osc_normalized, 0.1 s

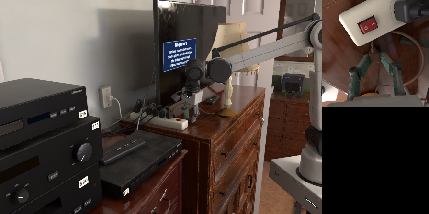R 563 -242 1264, -4 -28 -96, 52 -82 22, 26. Base. Camera 955 873 1693, -21 -93 -30, -97 23 -2

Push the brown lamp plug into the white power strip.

[-0.033, 0.016, 0.005, -0.023, 0.010, 0.099, 0.60, 0.000, 0.000, 0.000]
